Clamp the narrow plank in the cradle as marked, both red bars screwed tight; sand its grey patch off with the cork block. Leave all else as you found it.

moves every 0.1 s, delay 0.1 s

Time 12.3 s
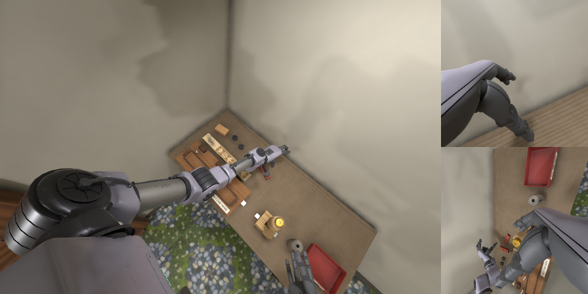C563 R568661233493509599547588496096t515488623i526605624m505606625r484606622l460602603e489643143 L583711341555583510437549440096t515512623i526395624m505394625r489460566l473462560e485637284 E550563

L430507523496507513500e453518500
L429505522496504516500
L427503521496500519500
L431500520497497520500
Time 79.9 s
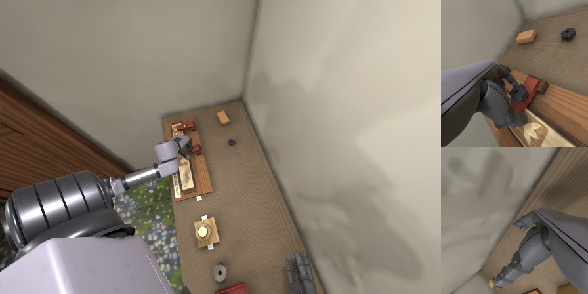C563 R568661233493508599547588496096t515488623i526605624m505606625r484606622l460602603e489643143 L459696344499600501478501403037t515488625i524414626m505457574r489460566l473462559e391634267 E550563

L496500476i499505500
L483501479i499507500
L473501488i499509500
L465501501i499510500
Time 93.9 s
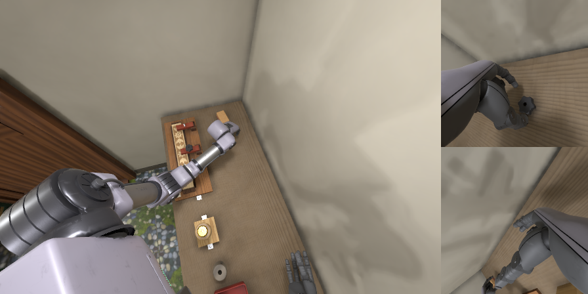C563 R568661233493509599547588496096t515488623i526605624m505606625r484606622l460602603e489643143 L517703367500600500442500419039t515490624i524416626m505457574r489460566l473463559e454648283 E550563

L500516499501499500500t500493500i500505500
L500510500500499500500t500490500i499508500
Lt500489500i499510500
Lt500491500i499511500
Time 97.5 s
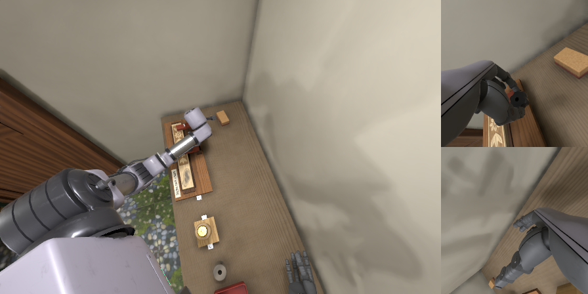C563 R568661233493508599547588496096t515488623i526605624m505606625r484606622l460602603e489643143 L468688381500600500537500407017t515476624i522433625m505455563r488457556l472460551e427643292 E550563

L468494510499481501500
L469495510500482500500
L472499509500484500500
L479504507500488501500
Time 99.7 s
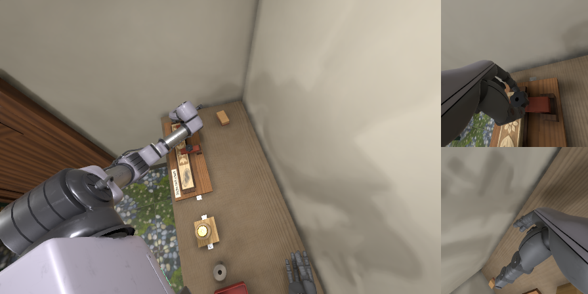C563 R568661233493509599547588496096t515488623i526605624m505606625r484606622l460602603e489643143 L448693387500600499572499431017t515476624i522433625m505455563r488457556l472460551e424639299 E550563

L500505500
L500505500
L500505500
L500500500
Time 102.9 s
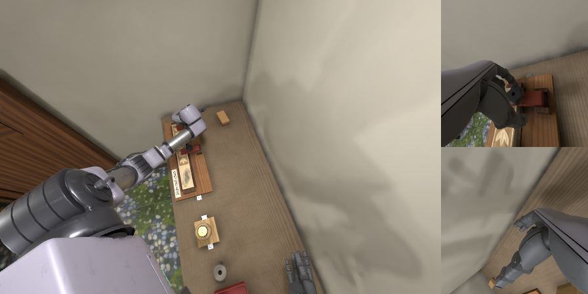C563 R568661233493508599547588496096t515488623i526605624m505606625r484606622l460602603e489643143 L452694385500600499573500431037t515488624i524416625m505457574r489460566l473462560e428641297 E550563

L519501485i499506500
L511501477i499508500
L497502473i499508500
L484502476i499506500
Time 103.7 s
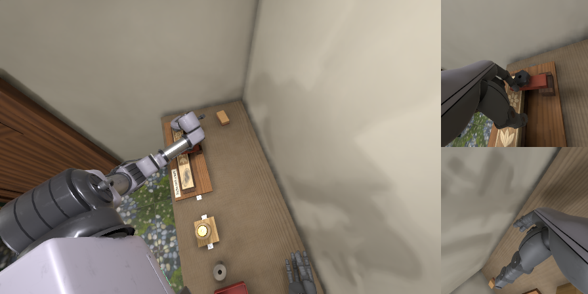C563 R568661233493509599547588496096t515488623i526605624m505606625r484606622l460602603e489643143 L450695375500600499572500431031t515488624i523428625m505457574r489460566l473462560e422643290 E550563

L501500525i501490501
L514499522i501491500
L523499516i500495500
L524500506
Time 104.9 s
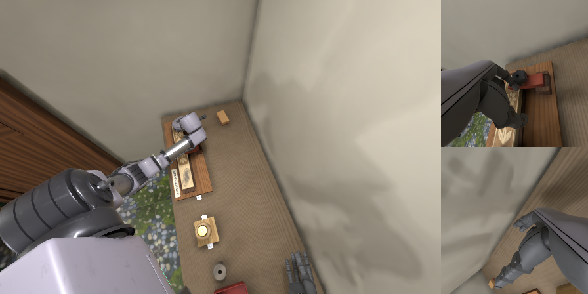C563 R568661233493509599547588496096t515488623i526605624m505606625r484606622l460602603e489643143 L452695374500600499572500431031t515488624i523427625m505457574r489460566l473462560e424643290 E550563

L492500523i501492500
L505500525i501491500
L517499521i501492500
L523499514
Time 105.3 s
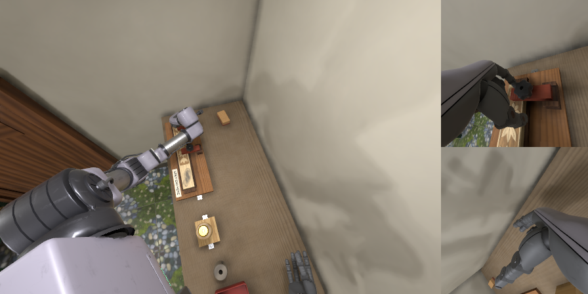C563 R568661233493509599547588496096t515488623i526605624m505606625r484606622l460602603e489643143 L448695381499600499573500432035t515488624i524419625m505457574r489460566l473462560e423641295 E550563

L524500502
L521501491i499504501
L514501482i499507501
L505501475i499509501
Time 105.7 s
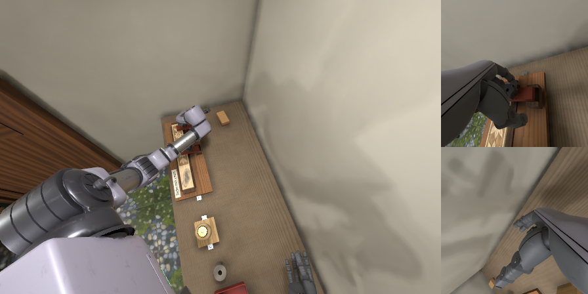C563 R568661233493508599547588496096t515488623i526605624m505606625r484606622l460602603e489643143 L458695382500600499573500431039t515488624i524411625m505457574r489460566l473462560e432642296 E550563

L491502474i499510500
L478503478i499507500
L471502493
L473500507i500498500
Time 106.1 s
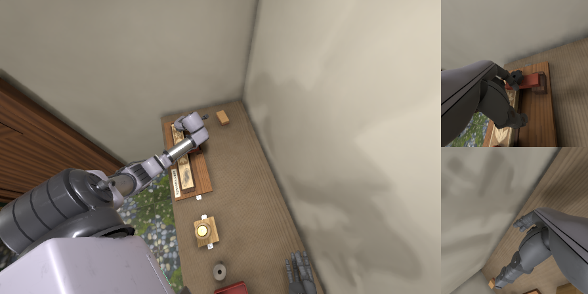C563 R568661233493509599547588496096t515488623i526605624m505606625r484606622l460602603e489643143 L456695374500600499572500431032t515488624i523425626m505457574r489460566l473462560e426644290 E550563

L483500518i500494500
L494500524i501491500
L507499524i501490500
L519498521i501491500
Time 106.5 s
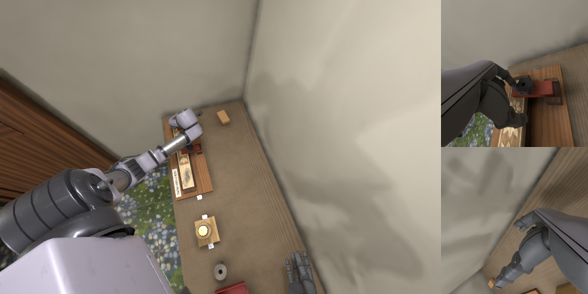C563 R568661233493509599547588496096t515488623i526605624m505606625r484606622l460602603e489643143 L448696380499600498573500432034t515488624i523422625m505457574r489460566l473462560e422641293 E550563

L525500511
L524501500i500502500
L519501488i499505500
L513501480i499507500
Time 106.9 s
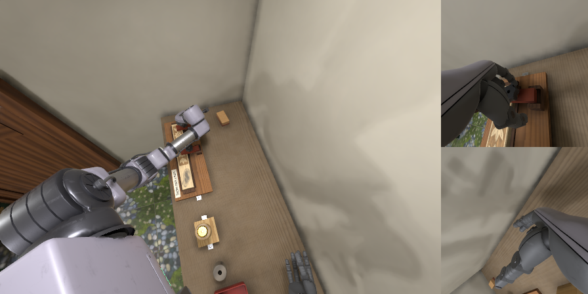C563 R568661233493508599547588496096t515488623i526605624m505606625r484606622l460602603e489643143 L456695384500600499573500431039t515488624i524412625m505457574r489460566l473462560e432642296 E550563

L501501474i499509500
L487502474i499509500
L475502483
L472501496i500500501
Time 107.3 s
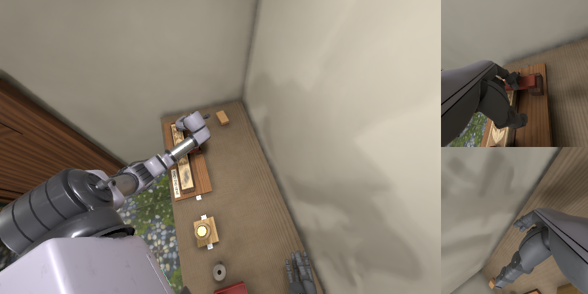C563 R568661233493509599547588496096t515488623i526605624m505606625r484606622l460602603e489643143 L456695374500600499572500431033t515488624i523424625m505457574r489460566l473462560e429644290 E550563

L476500511i500497501
L484501520i500494501
L498501524i501491501
L511499523i501490500
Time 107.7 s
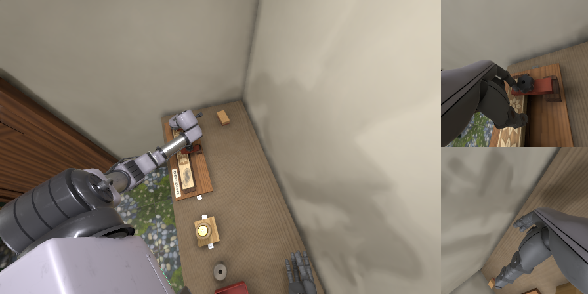C563 R568661233493509599547588496096t515488623i526605624m505606625r484606622l460602603e489643143 L448696378499600499573500431032t515488624i523426626m505457574r489460566l473462560e421641292 E550563

L522499519i501493500
L525500510
L523501497i500503500
L519501486i499506500
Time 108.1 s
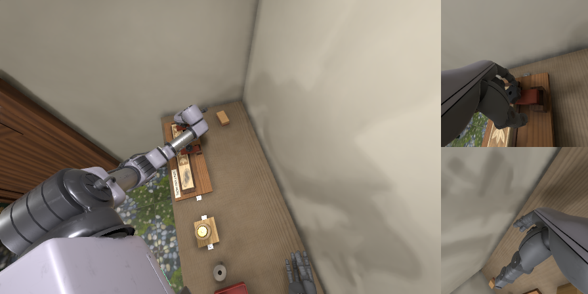C563 R568661233493508599547588496096t515488623i526605624m505606625r484606622l460602603e489643143 L455696384500600499573499431039t515488624i524412626m505457574r489460566l473462560e430641297 E550563

L511501476i499509500
L500501471i499514500
L484502469i498522500
L469503471i497529501
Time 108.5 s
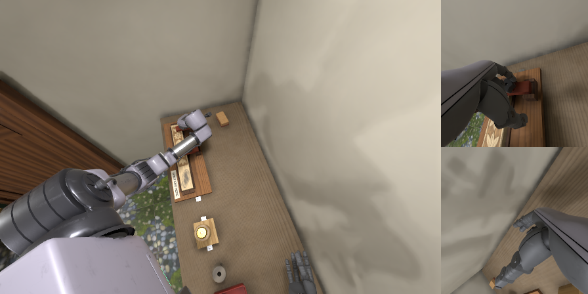C563 R569661234493508599547588496096t515488623i526605624m505606625r484606622l460602603e488643142 L460695378502600500570499429045t515488624i526399624m505457574r489460566l473462560e431644291 E550563

L456503481i497534500
L493504491499500501500t500508500i497528501 B500500500
Li497526499
Li498523499
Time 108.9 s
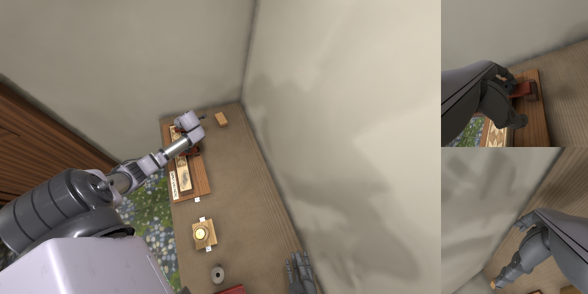C563 R568661234493508599547588496096t515488623i526605624m505606625r484606622l460602603e489643142 L458695378505600499563496422042t515492624i524413626m505457574r489460566l473462560e423643290 E550563

Li500499500
Li501487501
Li501485501
Li501485500
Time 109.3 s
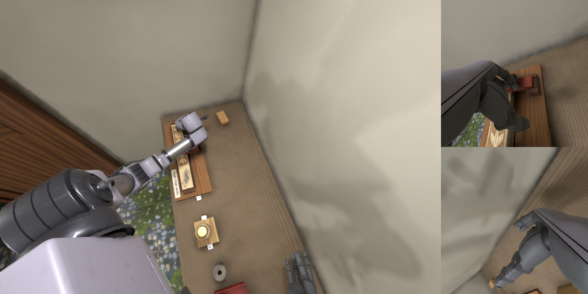C563 R568661233493508599547588496096t515488623i526605624m505606625r484606622l460602603e489643143 L458696376504600500567497426041t515496624i523424625m505457574r489460566l473462560e425643290 E550563

L498501501i501485500
Li501484499
L497500501t500496500i500496500
L497499499t500494500i500501500
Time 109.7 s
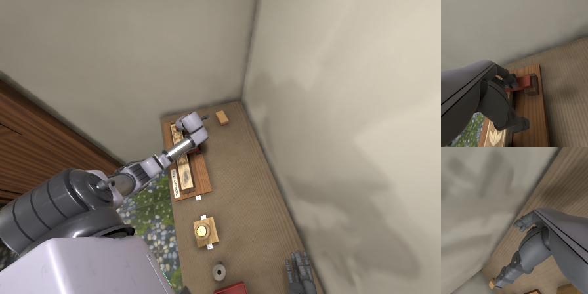C563 R568661233493509599547588496096t515488623i526605624m505606625r484606622l460602603e489643143 L458696376504600500567497426044t515496624i524418626m505457574r489460566l473462560e425644290 E550563

L498497497t500494500
L500494495t500495500
L502491495t500498501i500503500
L502488498t500492500i499510499m500500498r500500498l500500498
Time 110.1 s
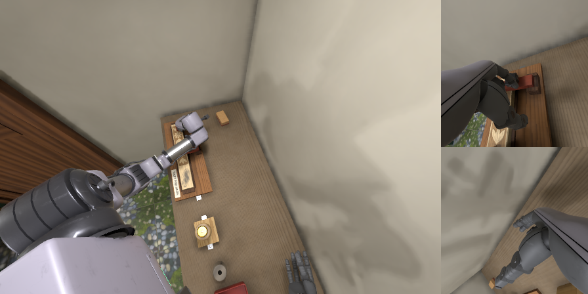C563 R568661233493509599547588496096t515488623i526605624m505606625r484606622l460602603e489643143 L458694374503600500568497426036t515489624i524419626m505457574r489460566l473462560e425644289 E550563

L497488503t501485499i499516498m500500497r500500497
L490491509t500500499i500497500m500500501r500500501l500500501
L484496513t500505500i501491501m500500502r500500502l500500501
L481498516l500500501
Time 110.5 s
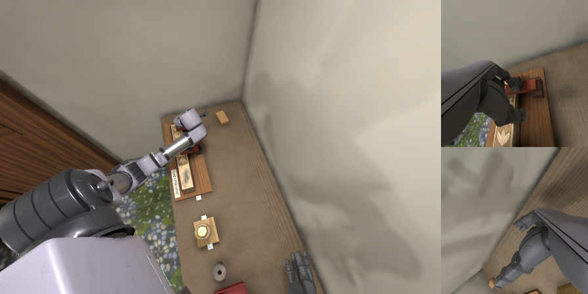C563 R568661233493508599547588496096t515488623i526605624m505606625r484606622l460602603e489643143 L456690376503600500568497426026t515482624i523426625m505457573r489460565l473462559e423642291 E550563

L480500517
L481501516
L484503513
L490508508
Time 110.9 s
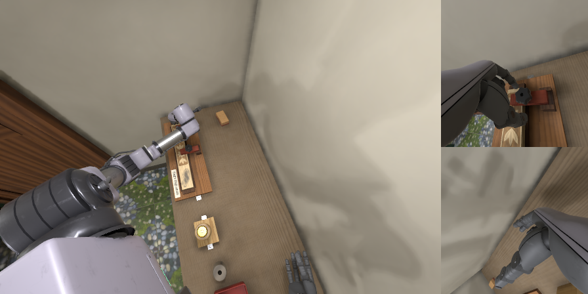C563 R568661233493508599547588496096t515488623i526605624m505606625r484606622l460602603e489643143 L449690382504600500568497426034t515487624i523420626m505457574r489460566l473462559e417638296 E550563

L496511503
L499511500
L500508500
L500504500
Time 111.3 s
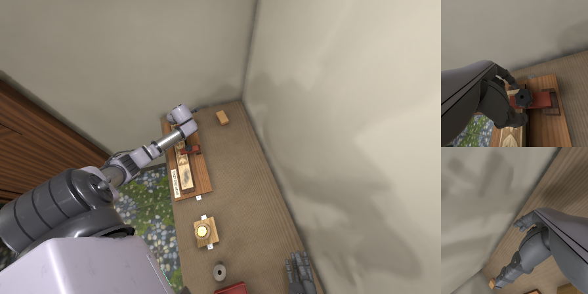C563 R568661233493509599547588496096t515488623i526605624m505606625r484606622l460602603e489643143 L446694384504600499568497426034t515488624i523420626m505457574r489460566l473462559e417638296 E550563

hold
hold
L501500502
L502501503501500501500
L504502505501501502500
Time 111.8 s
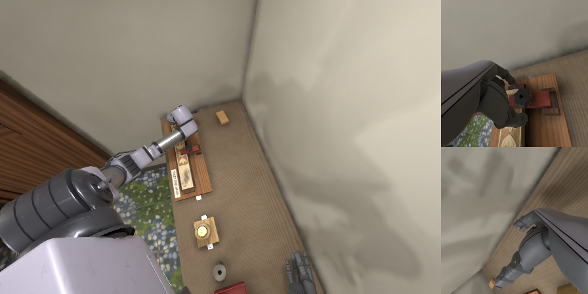C563 R568661233493508599547588496096t515488623i526605624m505606625r484606622l460602603e489643143 L446695384503600500568497426034t515488624i523420626m505457574r489460566l473462559e418638296 E550563

L505502506501502503500t500497500i500502500
L504501506t500494500i499505500
L502501505t500491500i499508500
L500500503500500501500t500489500i499510500
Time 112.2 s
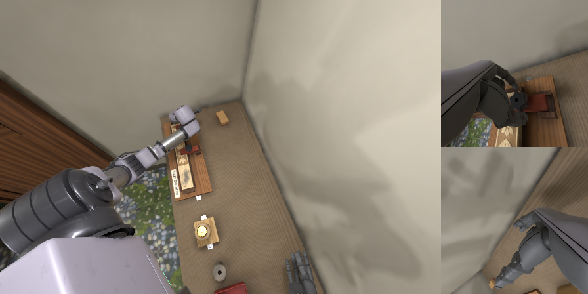C563 R568661233493508599547588496096t515488623i526605624m505606625r484606622l460602603e489643143 L448695387500600501566500425031t515485624i523422626m505457574r489460566l473462559e422639297 E550563

Lt500490500i499511500
L500500500t500501500i499508500
Lt501494499i500506498m500500499r500500499l500500499
Lt502480494i499517493m500500497r500500497l500500498
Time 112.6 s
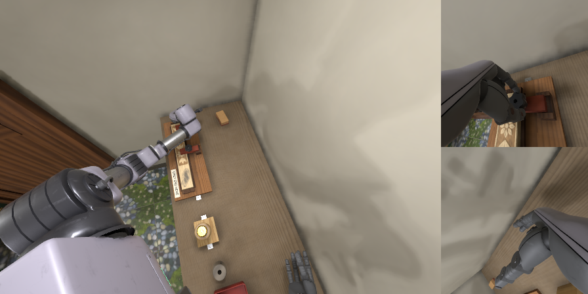C563 R568661233493509599547588496096t515488623i526605624m505606625r484606622l460602603e489643143 L448695387500600501566501425020t514479625i522432626m505457574r489460566l473462559e423639297 E550563

Lt504466488i498527487l500500497
Lt504465488i498528487m500500497r500500497
Lt504468489i498528488m500500497r500500497l500500498
Lt504467489i497530487m500500497r500500497l500500498
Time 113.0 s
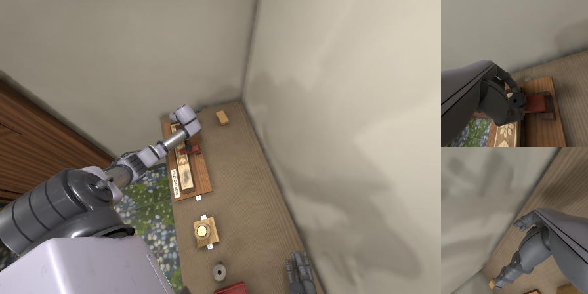C563 R568661233493509599547588496096t515488623i526605624m505606625r484606622l460602603e489643143 L448696387500600501566501425017t514477624i522434625m505456571r489460563l473462557e423639297 E550563

Lt505465487i498531486m500500497r500500497l500500498
Lm500500497r500499497l500500498
Lm500500497l500499498
L499499501500502500500m500500497r500499498l500499498
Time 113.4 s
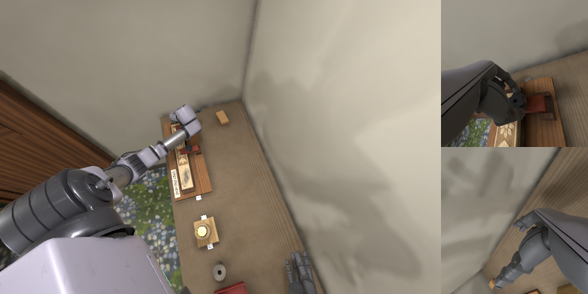C563 R568661233493509599547588496096t515488623i526605624m505606625r484606622l460602603e489643143 L448696387500600501567501425017t514477624i522434625m505456567r489460559l473462554e423639297 E550563

L499499501500507500500
L499499501500513500500m500499498r500499498l500499498
L499499501500517500500
L499499501500518500500
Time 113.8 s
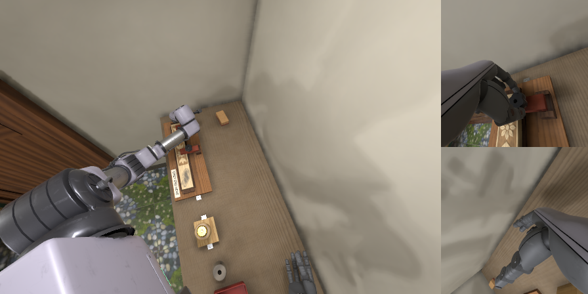C563 R568661233493509599547588496096t515488623i526605624m505606625r484606622l460602603e489643143 L448696387500600501562501421017t515477624i522434625m505456564r488459557l473461552e420639297 E550563

L500499501501518500500
L500500502501518499500t499465487m500500499r500499499l500499500
L501500502500518499500
L501499502500518500500t495465487
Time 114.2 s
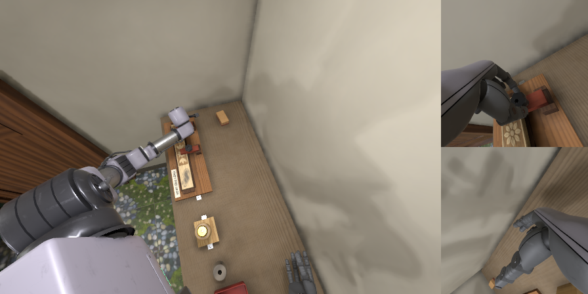C563 R568661233493509599547588496096t515488623i526605624m505606625r484606622l460602603e489643143 L448696387500600501539501408018t521478624i522434625m505455563r488458556l472460551e413637295 E550563

L501499502500515500500
L501500501501511499500
L501499502501509499500
L501499502500508500500t493464487
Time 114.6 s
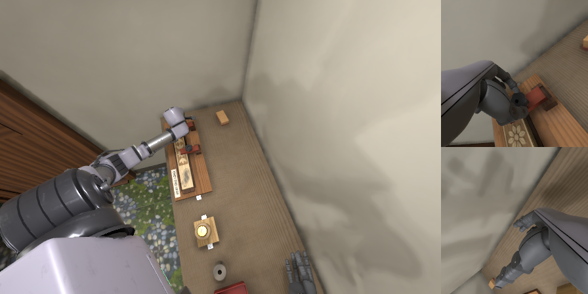C563 R568661233493509599547588496096t515488623i526605624m505606625r484606622l460602603e489643143 L448696388500600501522500403018t521478624i522434625m505455563r488457555l472460551e408634295 E550563

L501499502500508500500
L501499502501508500500
L501500501501508500500
L501500501500508500500t491464487i497530487
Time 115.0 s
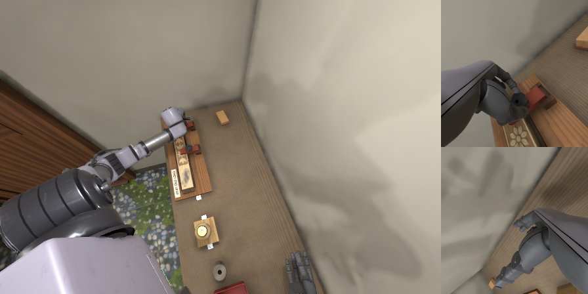C563 R568661233493509599547588496096t515488623i526605624m505606625r484606622l460602603e489643143 L448696388500600501515501401018t521478624i522435625m505455563r488457555l472460551e406633296 E550563

L501499502500509499500
L501499502500509499500
L500500502501509500500
L500500501501509500500t490464486
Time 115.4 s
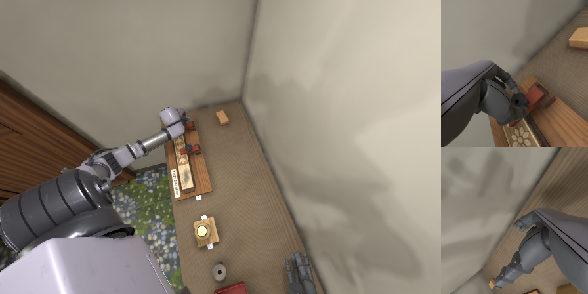C563 R568661233493509599547588496096t515488623i526605624m505606625r484606622l460602603e489643143 L448696388501600500507500400018t521479624i522435625m505455563r488457555l472460551e404631296 E550563

L500500501500509500500
L500500502500509500500t489464486
L500500501500500500500
Lt501464487i498529486
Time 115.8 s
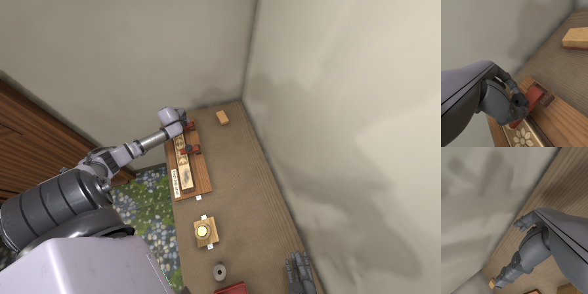C563 R568661233493509599547588496096t515488623i526605624m505606625r484606622l460602603e489643143 L449696388501600500498500400017t518478624i522437625m505455563r488457555l472460551e402630296 E550563

L491499503
hold
hold
L497499501500500500500i498523488
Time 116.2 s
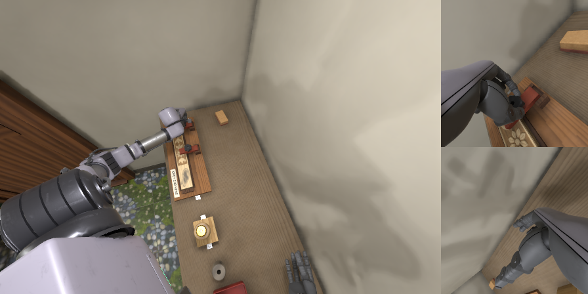C563 R569661233493509599547588496096t515488623i526605624m505606625r484606622l460602603e488643143 L450696387502600500501500400013t514476624i522441624m505455563r488457555l472460551e403631296 E550563

hold
L496499502
hold
hold
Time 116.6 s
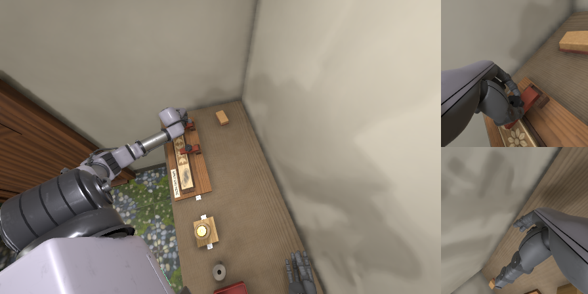C563 R568661233493509599547588496096t515488623i526605624m505606625r484606622l460602603e489643143 L450696387502600500501500400012t514476624i522441624m505455563r488457555l472460551e403631296 E550563

L498499501500500500500
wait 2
Lt507468488i498524487
L499499501
hold
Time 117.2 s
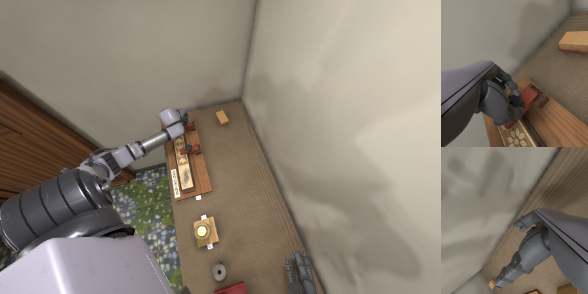C563 R568661233493509599547588496096t515488623i526605624m505606625r484606622l460602603e489643143 L450696387503600500501500400012t514475624i522441624m505455563r488457555l472460551e403631296 E550563

hold
hold
Lt505477493i499518492
Lt501493499i499505498
Lt500501500i500499500
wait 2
Lt500500499i500499500
Lt500502500i500497500
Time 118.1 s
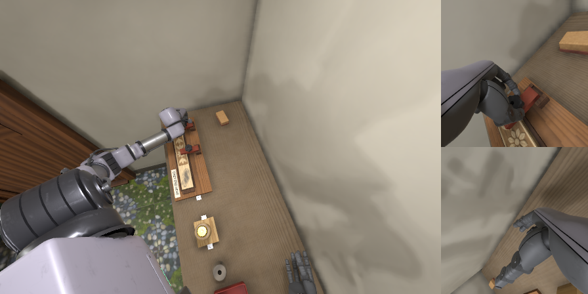C563 R568661233493509599547588496096t515488623i526605624m505606625r484606622l460602603e489643143 L450696387502600500501500400016t513478624i522439624m505455563r488457555l472460551e403631296 E550563

Lt501505500i501491501m500501504r500501503l500501503
L500500500t502508500i502485501m500501506r500501505l501502505
Lt501506500m500500507r500501506l501502506
Lm500500506r500501505
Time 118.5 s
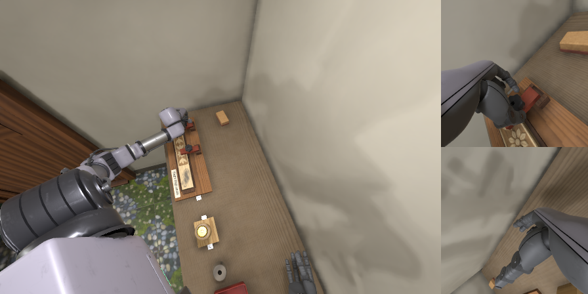C563 R568661233493508599547588496096t515488623i526605624m505606625r484606622l460602603e489643143 L450695387502600500501500400024t514483624i523430625m505456566r488458558l473461554e403631296 E550563

Lt500500501m500500505r500501505l500501503
Lm500500504r500501504
Lr500501503l500500502
hold
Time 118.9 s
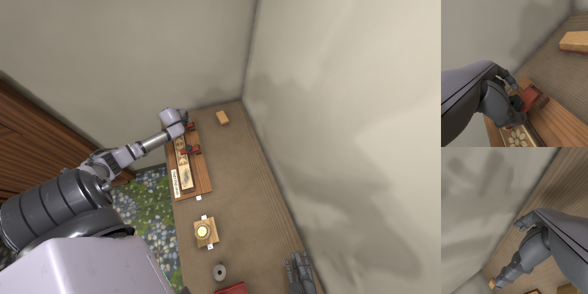C563 R568661233493508599547588496096t515488623i526605624m505606625r484606622l460602603e489643143 L450696387502600500501500400031t515485625i523423625m505456574r489460565l473463559e403631295 E550563

hold
L494500501500497501500
L489500502500493502500
L489500502500488502500
L493500500500485502500
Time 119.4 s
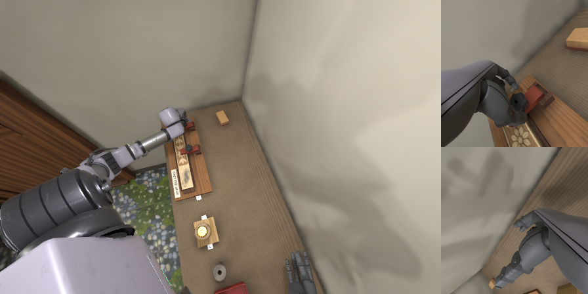C563 R568661233493508599547588496096t515488623i526605624m505606625r484606622l460602603e489643143 L447696388501600500508500400031t515485625i523423625m505456574r489460566l473462560e403631296 E550563

L496500499500483501500
L496500499500483501500t500498500i500501501
L496500499499487501500t500495500i499504501
L497500500499491501500t500491500i499508500
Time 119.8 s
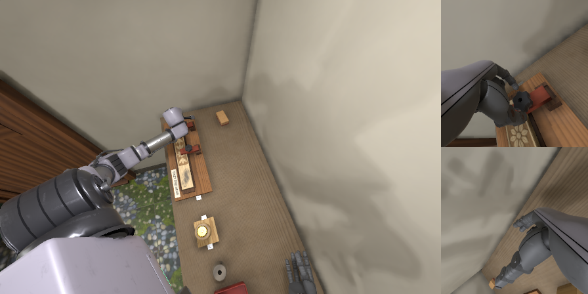C563 R568661233493509599547588496096t515488623i526605624m505606625r484606622l460602603e489643143 L446696387499600500528500404030t515485625i523423625m505456574r489460566l473462560e407634295 E550563

Lt500489500i499510500
L500500500500498500500t500500499i499511500
Lt501501499i500506500
Lt501497499i500502499
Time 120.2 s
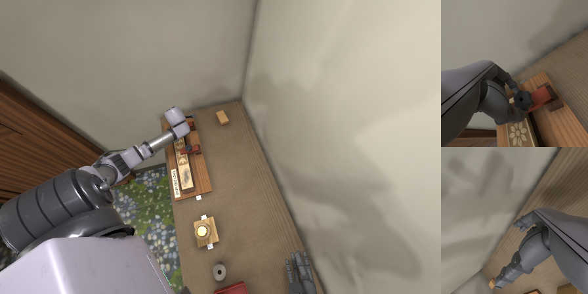C563 R568661233493509599547588496096t515488623i526605624m505606625r484606622l460602603e489643143 L445696387499600499537500407021t514481625i522434626m505456574r489460566l473462560e409635296 E550563

Lt501482497i499512496m500500499r500500499l500500499
Lt503469492i498524490m500500497r500500497l500500497
Lt504461487i497533484
Lm500500497r500500497l500500497
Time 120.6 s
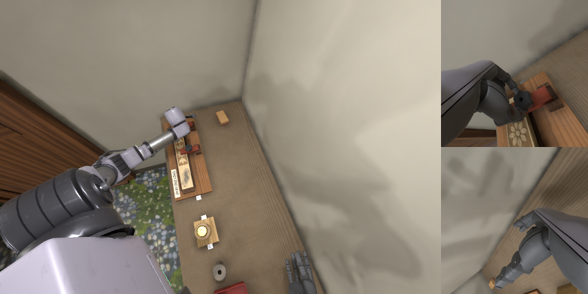C563 R568661233493509599547588496096t515488623i526605624m505606625r484606622l460602603e489643143 L445696387499600499537500407018t514479624i522435625m505456572r489460564l473462558e410635296 E550563

Lm500500497r500500497l500500498
Lm500500497l500500498
Lm500500497r500500497l500500498
hold
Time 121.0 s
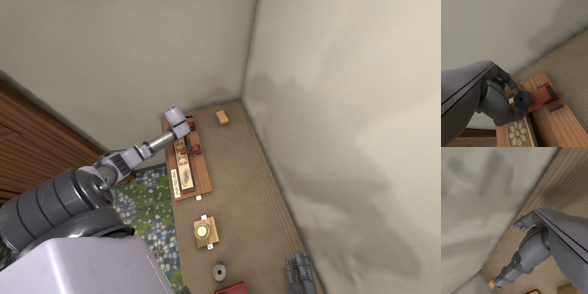C563 R568661233493509599547588496096t515488623i526605624m505606625r484606622l460602603e489643143 L445696387499600499537500407017t513479624i522436625m505456569r489460561l473462555e410635296 E550563

L499499501500502500500m500500497r500499497l500499498
L499499502500508500500
L499499502501514500500m500500497r500499498l500499498
L499499503501517500500
